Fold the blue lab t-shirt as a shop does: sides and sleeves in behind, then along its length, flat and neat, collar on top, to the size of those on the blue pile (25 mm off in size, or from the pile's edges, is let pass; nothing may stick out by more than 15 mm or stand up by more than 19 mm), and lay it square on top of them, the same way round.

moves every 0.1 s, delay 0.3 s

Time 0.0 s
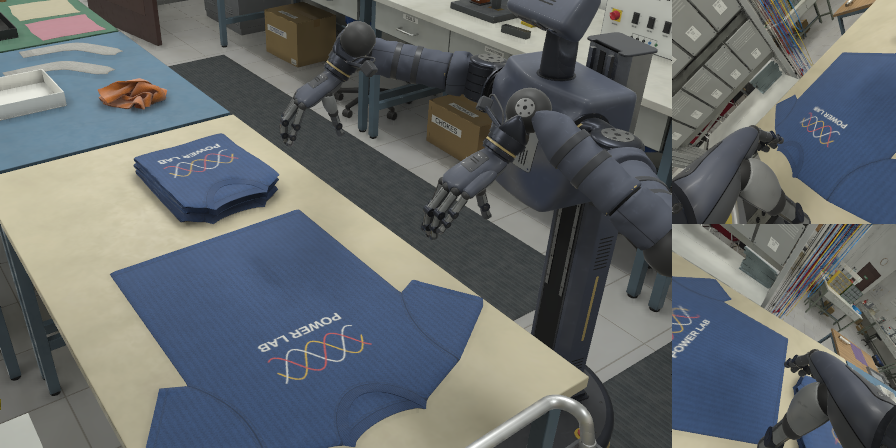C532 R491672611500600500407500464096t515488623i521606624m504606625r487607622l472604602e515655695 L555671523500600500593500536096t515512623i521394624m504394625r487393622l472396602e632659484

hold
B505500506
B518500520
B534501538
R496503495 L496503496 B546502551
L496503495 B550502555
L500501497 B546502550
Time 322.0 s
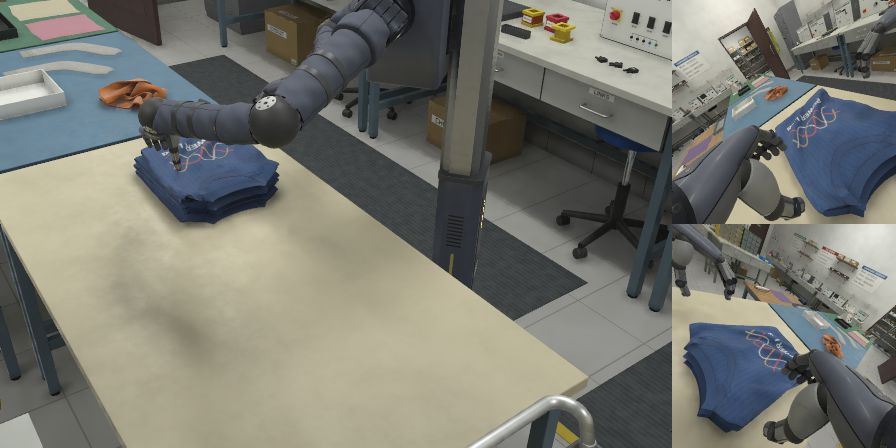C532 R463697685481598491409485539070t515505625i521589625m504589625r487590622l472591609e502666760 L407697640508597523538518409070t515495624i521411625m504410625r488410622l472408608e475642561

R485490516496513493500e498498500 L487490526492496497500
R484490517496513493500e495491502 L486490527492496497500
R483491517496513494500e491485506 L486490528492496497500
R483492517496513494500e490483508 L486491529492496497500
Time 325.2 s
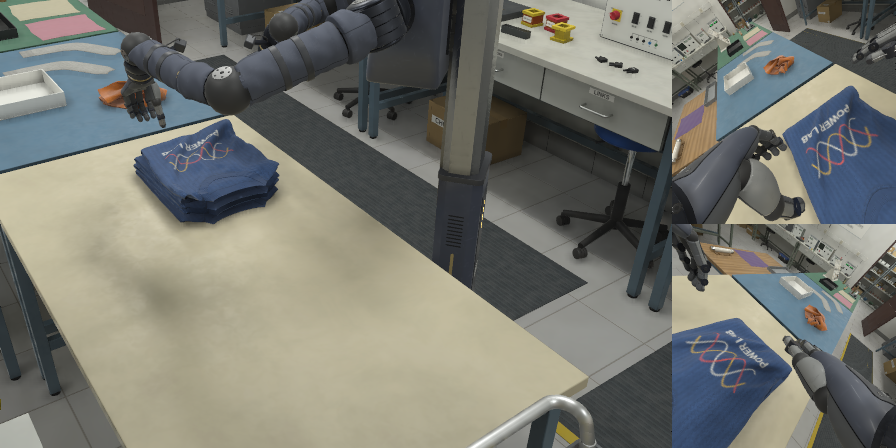C532 R446691708494599486419503559030t556604574i527644597m504653602r482645598l460621588e498648774 L394687666519598495552486416070t515495624i521411625m504410625r488410622l472408608e451638591

R497512512504484505500
R496511511504484505500
R496511511504485506500
R496511511503485506500
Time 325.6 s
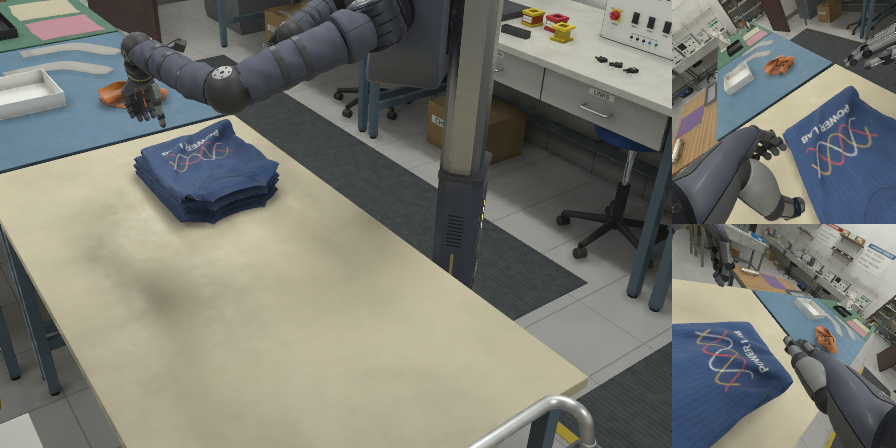C532 R444696713488599491408493538030t555604574i527643597m504653602r482645598l460621588e504647782 L394687667519598495552486416070t515495624i521411625m504410625r488410622l472408608e451638591

R496512511503484505500
R495512510503484506500
R494512510502485506500
R495512510500485506500e514495512
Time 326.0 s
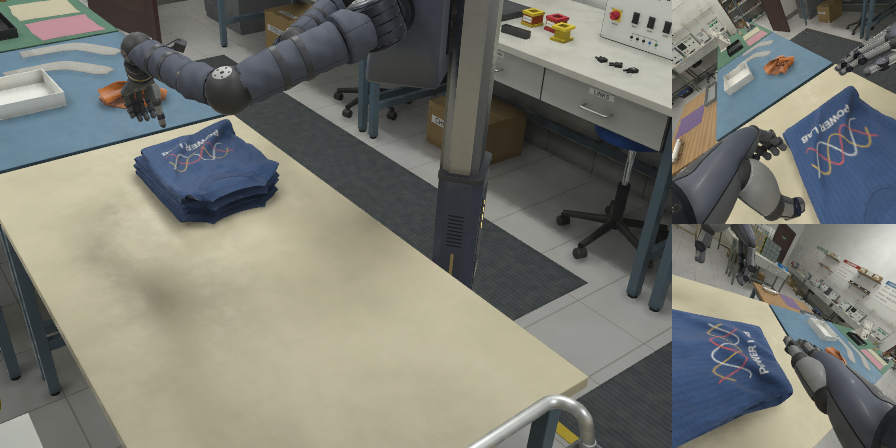C532 R442701718482598493402484515030t555604574i527643597m504653602r482645598l460621588e511646789 L394687666519598495552486416070t515495624i521411625m504410625r488410622l472408608e451638591

R495513510499484506500
R494513510499484506500
R494513509499484505500
R494513509498484505500
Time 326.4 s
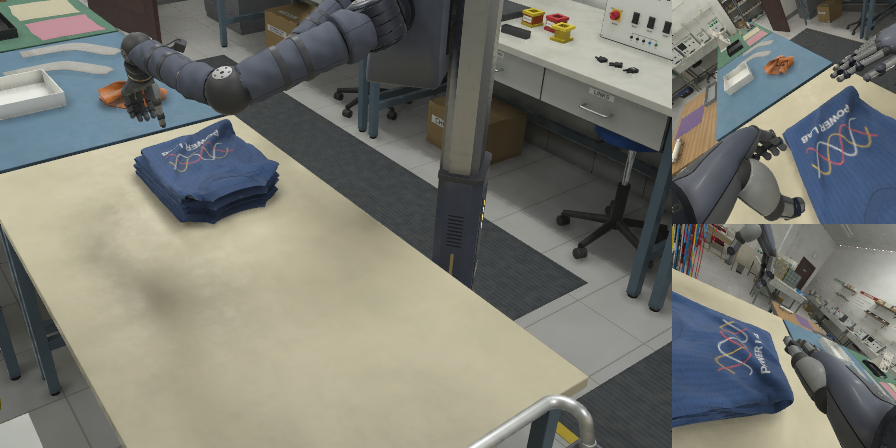C532 R440706722476597490404475491030t555604574i527643597m504653602r482645598l460621588e517645794 L394687666519598495552486416070t515495624i521411625m504410625r488410622l472408608e451638591

R494513509498484506500
R494513509498484506500
R493514508499484506500
R493514508499484506500
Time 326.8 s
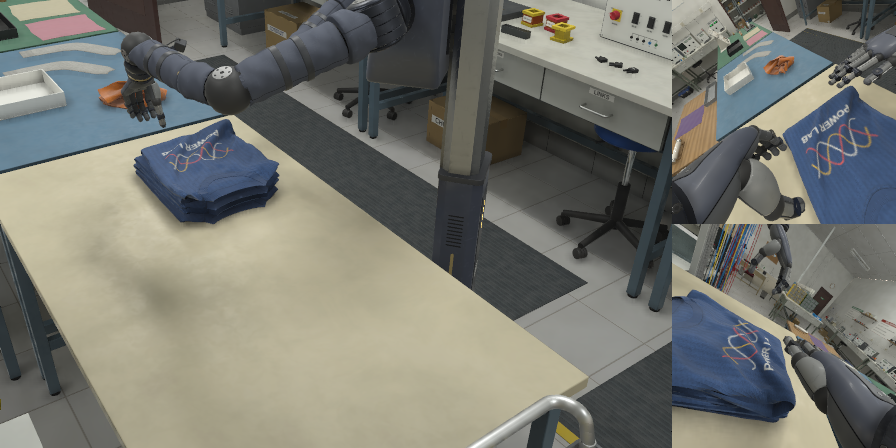C532 R437712726471594483411467469030t555604574i527643597m504653602r482645598l460621588e522644797 L394687667519598495552486416070t515495624i521411625m504410625r488410622l472408608e451638591

R493514507498484505500
R493514507498484505500
R493512507499486505500
R495510506499488504500e495511491
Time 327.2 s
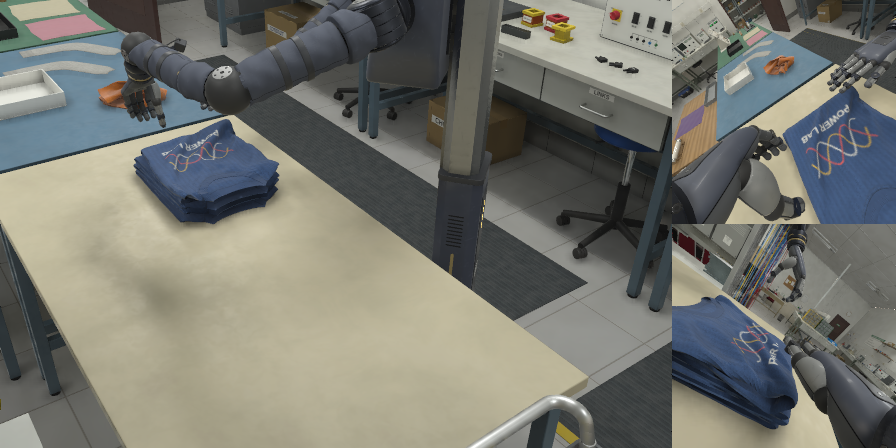C532 R434718729469591474424459449030t555604574i527643597m504653602r482645598l460621588e523646797 L394687667519598495552486416070t515495624i521411625m504410625r488410622l472408608e451638591

R496508503499491503500
R497506502500494502500
hold
hold
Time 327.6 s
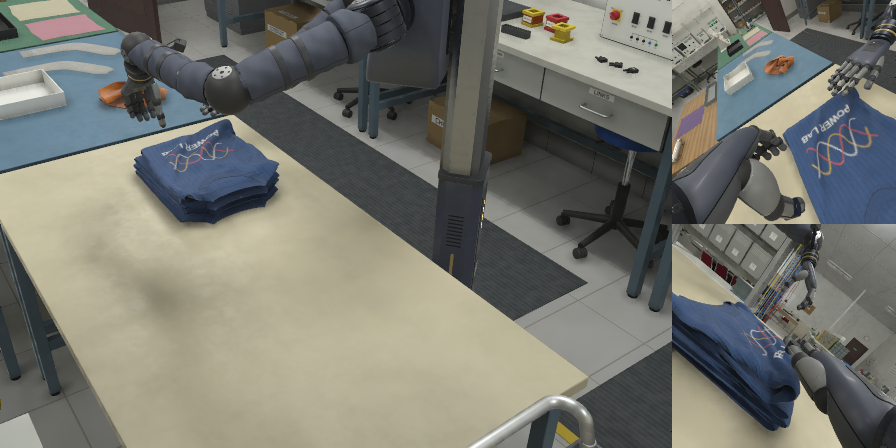C532 R431723732469589466439454436030t555604574i527643597m504653602r482645598l460621588e520649793 L394687667519598495552486416070t515495624i521411625m504410625r488410622l472408608e451638591

Rl500499500
hold
hold
R500501500l499504495
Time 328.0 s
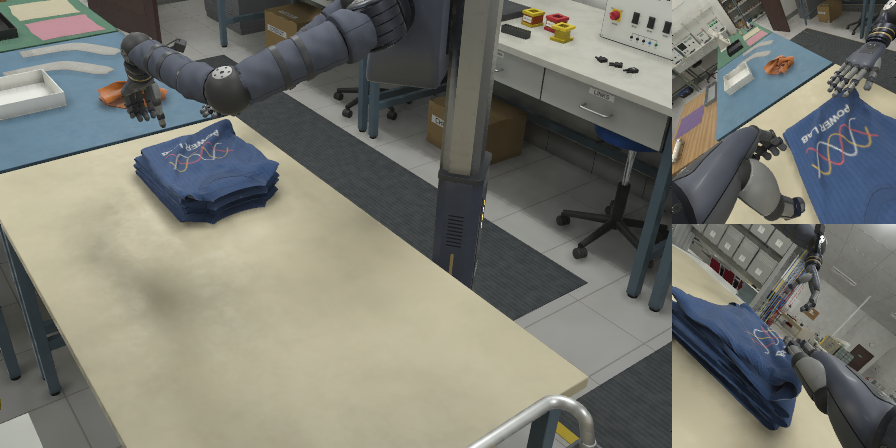C532 R430724732469588465442453434030t555604574i527643597m504653602r482645598l460621588e519651791 L394687666519598495552486416070t515495624i521411625m504410625r488410622l472408608e451638591

R500503500
R500505500
R500506500
R500506500l500502497
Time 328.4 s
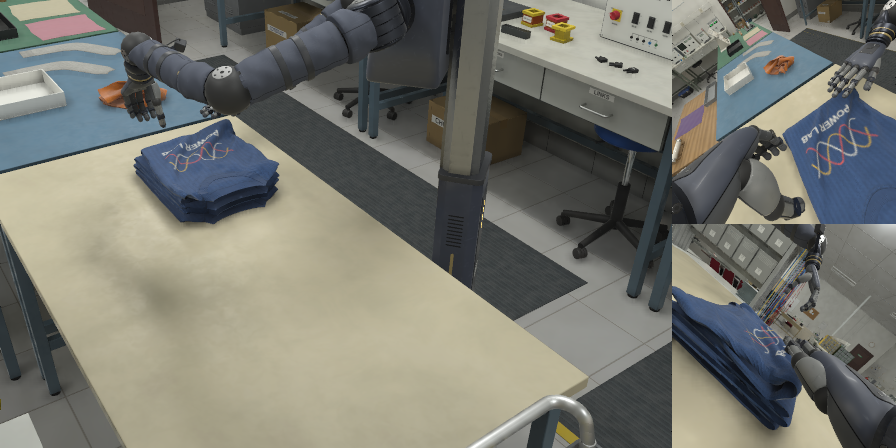C532 R430724732469588465442453434030t555604574i527643597m504653602r482645598l461619590e519651792 L394687667519598495552486416070t515495624i521411625m504410625r488410622l472408608e451638591

R500505499
R500505500
R500506500
R500506500499500500500
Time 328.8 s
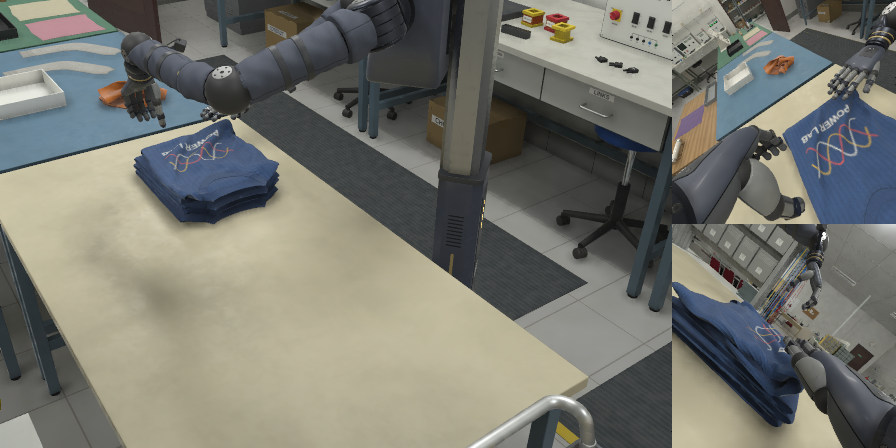C532 R430727732469588465442453434030t555604574i527643597m504653602r482645598l461621588e519653790 L394687667519598495552486416070t515495624i521411625m504410625r488410622l472408608e451638591

R500506500
R500505500
R500505500
R499506501
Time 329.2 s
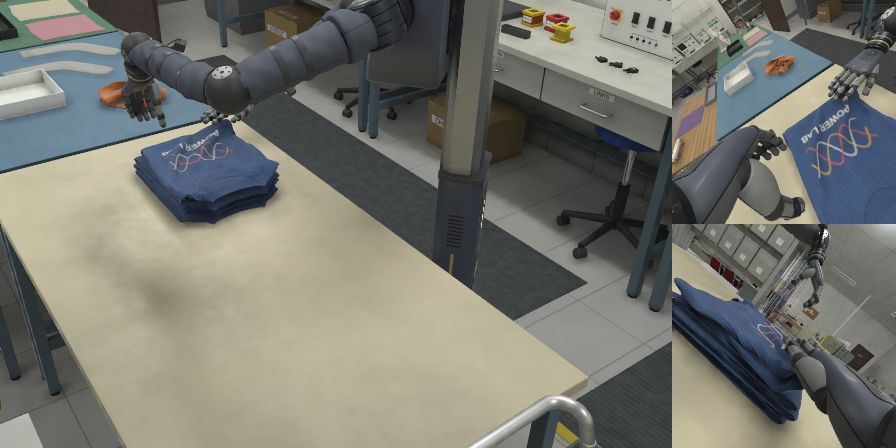C532 R430729732469588464442453434030t555604574i527643597m504653602r482645598l461621588e519655789 L394687667519598495552486416070t515495624i521411625m504410625r488410622l472408608e451638591

R498506501
R498505502
R497504502
R497504502
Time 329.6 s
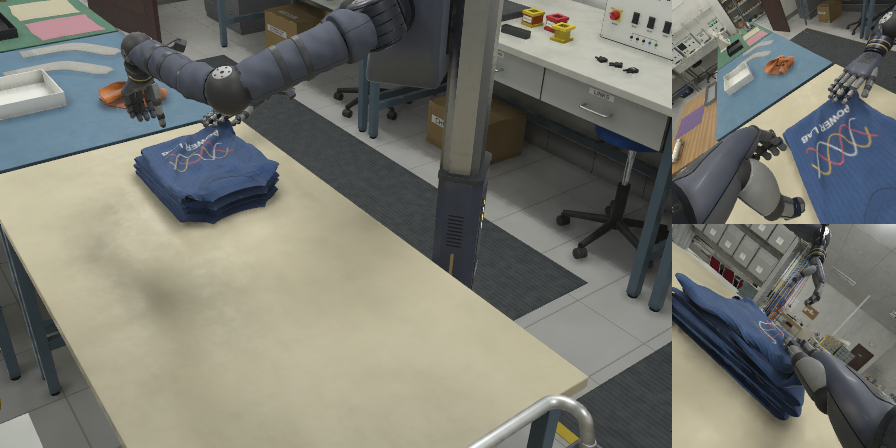C532 R430732732469588464442453434030t555604574i527643597m504653602r482645598l461621588e519657788 L394687667519598495552486416070t515495624i521411625m504410625r488410622l472408608e451638591

R497504502
R497504503
R497504503
R498504502
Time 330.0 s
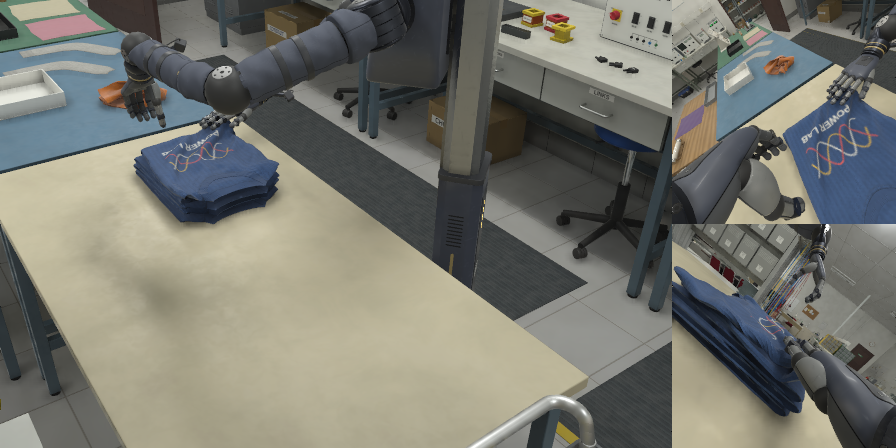C532 R429734733469588464442453434030t555604574i527643597m504653602r482645598l461621588e517658786 L394687667519598495552486416070t515495624i521411625m504410625r488410622l472408608e451638591

R497505502
R497505502
R497504502
R497504501
